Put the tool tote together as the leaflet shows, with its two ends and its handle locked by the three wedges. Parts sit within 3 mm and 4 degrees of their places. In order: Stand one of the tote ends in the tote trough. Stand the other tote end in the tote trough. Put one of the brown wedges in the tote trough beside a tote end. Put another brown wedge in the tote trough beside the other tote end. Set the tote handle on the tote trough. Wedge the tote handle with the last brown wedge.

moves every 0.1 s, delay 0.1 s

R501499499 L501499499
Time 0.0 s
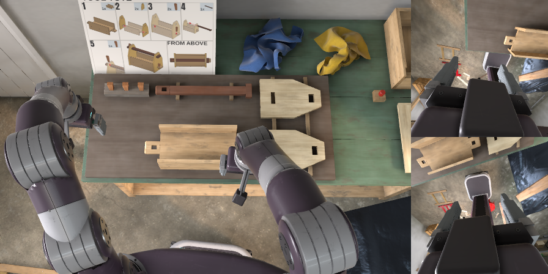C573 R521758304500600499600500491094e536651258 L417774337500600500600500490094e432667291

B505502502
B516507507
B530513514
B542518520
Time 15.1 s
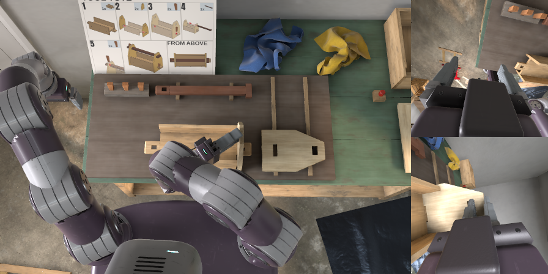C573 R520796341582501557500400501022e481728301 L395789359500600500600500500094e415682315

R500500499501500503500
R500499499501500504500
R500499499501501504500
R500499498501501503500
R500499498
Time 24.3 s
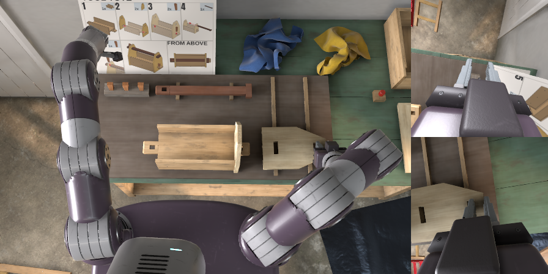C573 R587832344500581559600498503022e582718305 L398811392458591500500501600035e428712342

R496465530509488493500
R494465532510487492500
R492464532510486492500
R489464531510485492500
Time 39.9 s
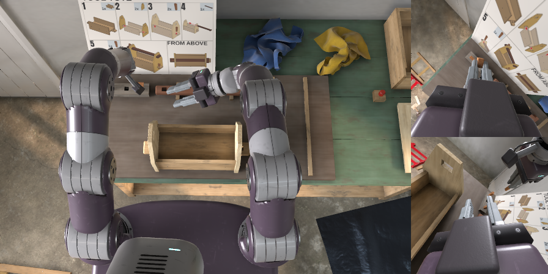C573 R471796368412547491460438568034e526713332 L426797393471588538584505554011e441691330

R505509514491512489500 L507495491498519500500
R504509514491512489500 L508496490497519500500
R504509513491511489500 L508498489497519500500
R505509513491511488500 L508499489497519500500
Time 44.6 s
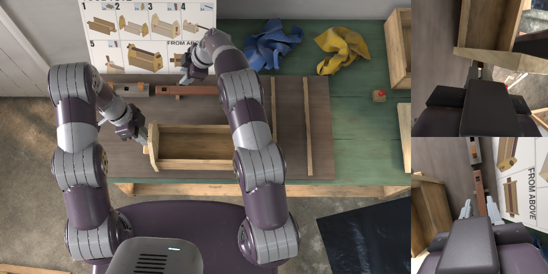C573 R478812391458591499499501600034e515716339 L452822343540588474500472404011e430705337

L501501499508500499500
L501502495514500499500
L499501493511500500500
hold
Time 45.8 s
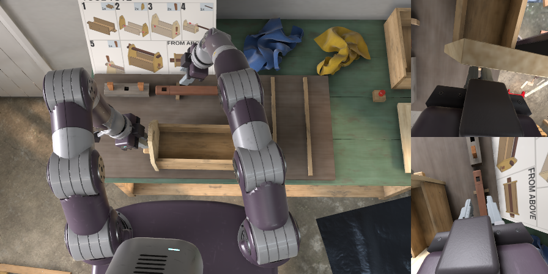C573 R478812391458591499499501600034e515716339 L452824341541591496499496400011e429703333

L500510496
L500509498
L501507499
L500504499
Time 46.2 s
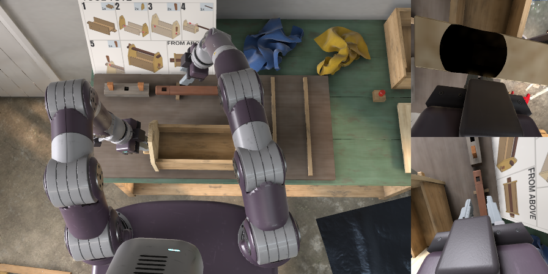C573 R478812391458591499499501600034e515716339 L452828340541591499499499400011e429707329

L500504499
hold
hold
Re500500500 L500500499e503501495
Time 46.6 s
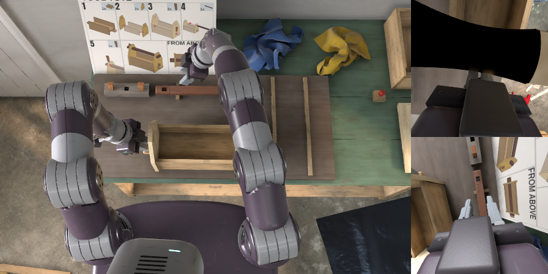C573 R478812391458591499499501600034e515716339 L452829340542591499499499400011e428708329

L500498499e503498494
Le502497497
hold
hold
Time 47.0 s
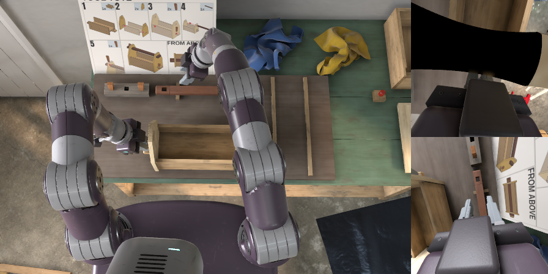C573 R478812391458591499499501600034e515716339 L452829340541591499499499400011e429708327

L500498499500500501523
hold
hold
hold
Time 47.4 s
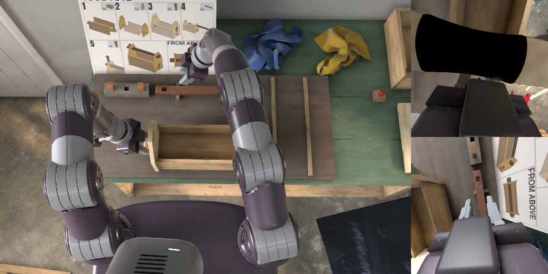C573 R478812391458591499499501600034e515716339 L452828340541591499499499400034e429708327

hold
L499495499
L498491499
Re500500501 L496487499e497490491
L495484498e497489489
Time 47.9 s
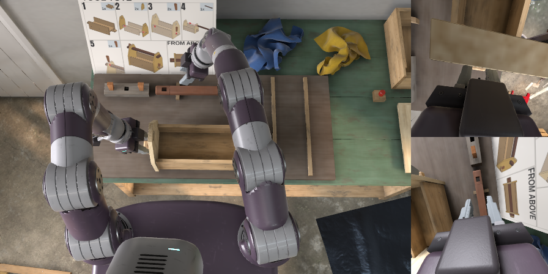C573 R478812391458591499499501600034e515716339 L451826340540591499499499400034e429706326

L495485499e497488491
L495488499e497492495
L497493499e498495497
hold
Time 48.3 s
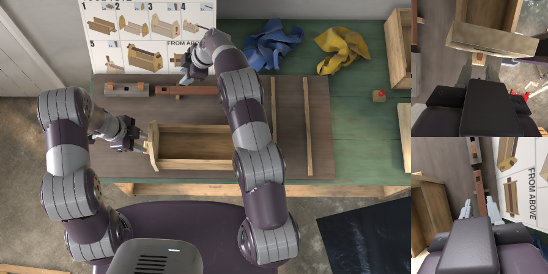C573 R478812391458591499499501600034e515716339 L448820340540591499499499400034e428701322

hold
hold
hold
R490501499 L490499499
R479503499 L479499500
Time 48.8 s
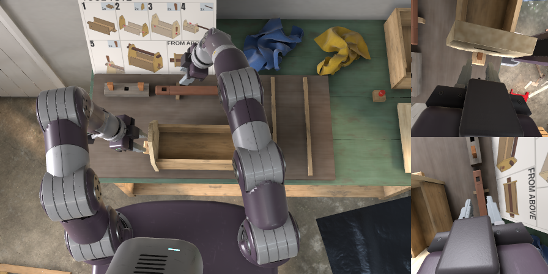C573 R478812391458591499499501600034e515716339 L448820340540591499499499400034e428701322

R467505500 L467500500
R460506500 L461500500
R456506500 L464500500
R456506500501500501500 L473500500
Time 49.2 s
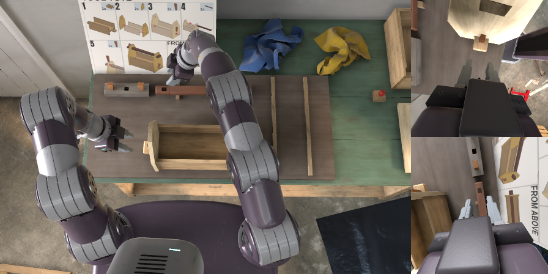C573 R466815391458591498499501600034e508721339 L436820340541591499499499400034e418701321

R460507500 L486499499
R465508501
R475511500 L501499499
R484514499
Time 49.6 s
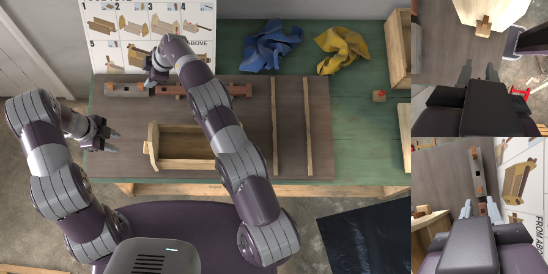C573 R448818391458591499499501600034e499730338 L428820340541591499499499400034e413702320

R493513499
R498510499
R501506499
hold
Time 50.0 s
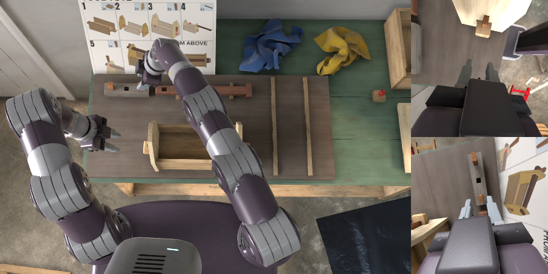C573 R444824391458591499499501600034e496738337 L428820340540591499499499400034e413702320

hold
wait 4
R502498499 L502499499
hold
hold
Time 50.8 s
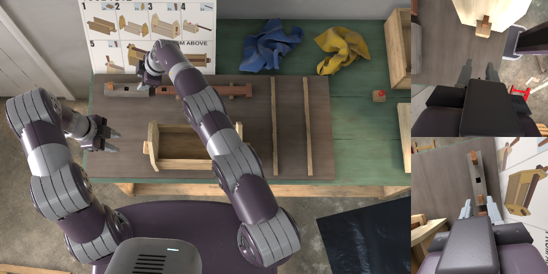C573 R444824391458591499499501600034e496738337 L429820340540591499499499400034e413702320

hold
R501503499
R502508500
R502512500
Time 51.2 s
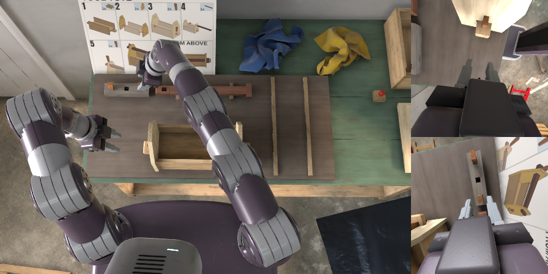C573 R444826391458591499499501600034e496739337 L429820340540591499499499400034e413702320

R502512500500500500500
R502511499
R501508499
R501506498
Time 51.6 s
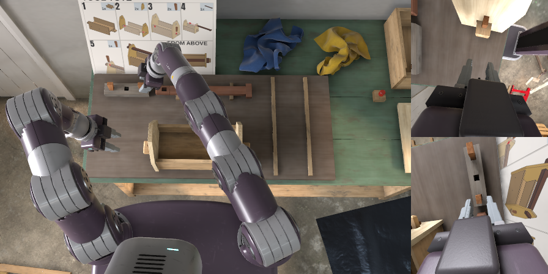C573 R445831391458591499499501600034e497746337 L429820340540591499499499400034e413702320

R501504498
hold
hold
hold
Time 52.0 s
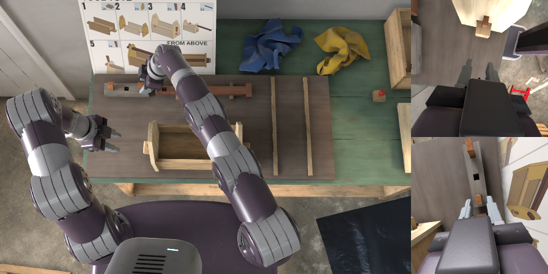C573 R444833391458591499499501600034e497748337 L429820340540591499499499400034e413702320

R501499499500500500466
hold
hold
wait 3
R501492498
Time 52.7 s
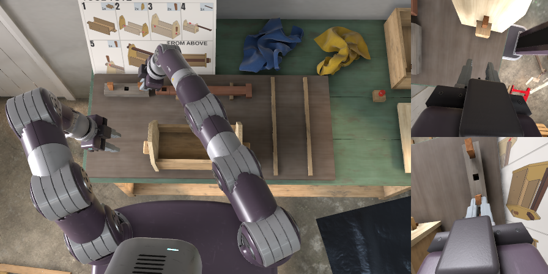C573 R444833391458591499499501600011e497749337 L429820340540591499499499400034e413702320

R502485499
R509480501500501500500
R518479503500502499500
R532482508500503499500
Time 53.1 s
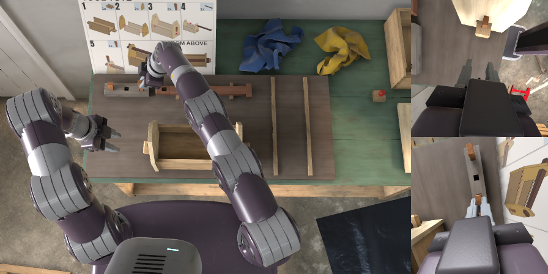C573 R446828392458591499499501600011e497743338 L429820340541591499499499400034e413702320

R544487511499504499500
R553490511498505498500
R556491509498505498500
R557492505499505498500
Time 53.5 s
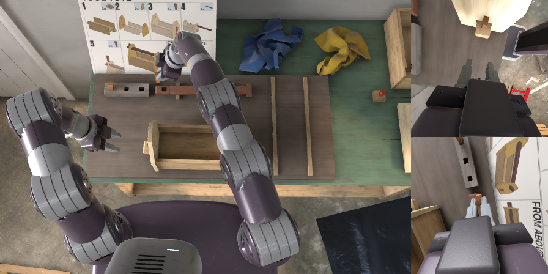C573 R462822397459591501505502600011e506733341 L429820340541591499499499400034e413702320

R557493500498505498500
R558492496498504498500
R557493492497504498500
R556494487497504498500
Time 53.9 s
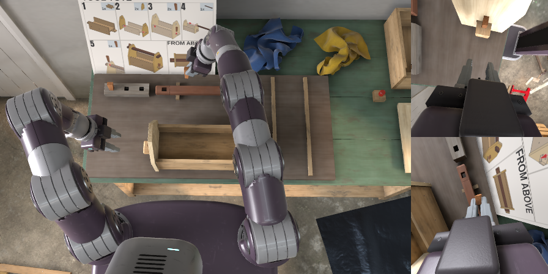C573 R485819399461592502513504599011e518725343 L429820340541591499499499400034e413702320

R555494482497503499500
R553494476496502499500
R550495471495502499500
R546495465495501500500
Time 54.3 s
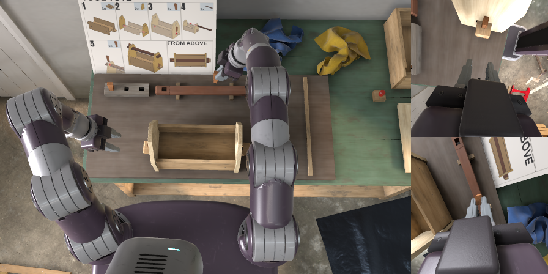C573 R508817392462593500517507598011e531716341 L429820340541591499499499400034e413702320

R541496459495500500500
R534497453494498501500
R526497448493496502500
R518497445493495503500
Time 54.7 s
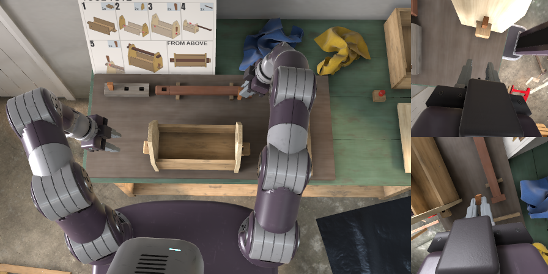C573 R526815377462592494518514597011e543708337 L429820340541591499499499400034e413702320

R510498443493493503500
R501499443493492504500
R495500446494491504500
R491504459495493503500
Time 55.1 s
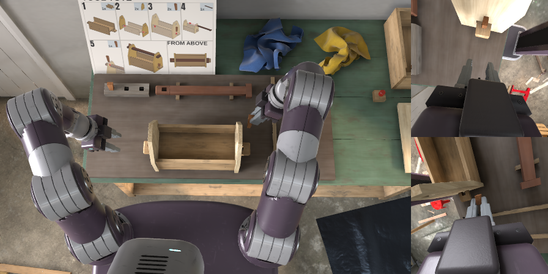C573 R532814354458589482509523597011e548702331 L429820340540591499499499400034e413702320

R490509473496495502500
R491511487
R493510495499499501500
hold
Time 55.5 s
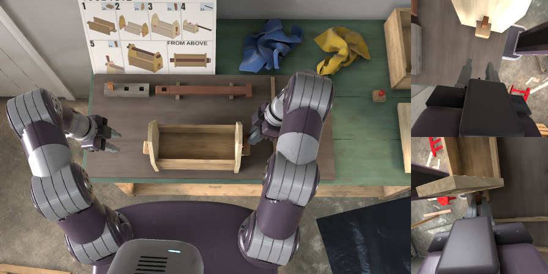C573 R528817341457587475501528596011e548703331 L429820340540591499499499400034e413702320

R499501499
hold
hold
hold
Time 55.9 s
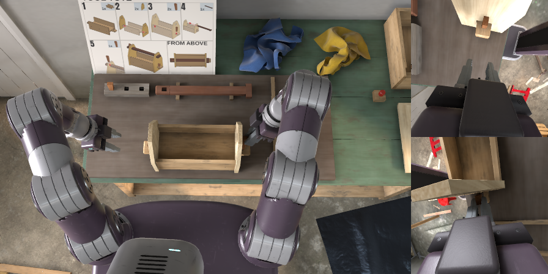C573 R527819341457586474500529596011e547704331 L429820340540591499499499400034e413702320

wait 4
R499500499
hold
hold
R500499499
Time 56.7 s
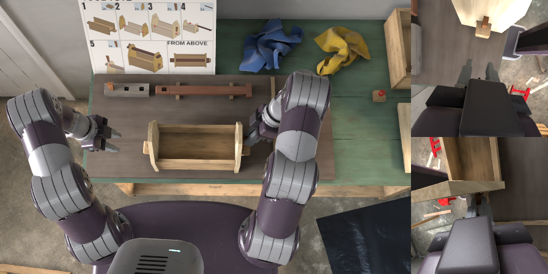C573 R527819341457586474500529596011e547704332 L429820340540591499499499400034e413702320

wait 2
R498503499
R496507498501500499500
R496507498
R497505499
R498502500
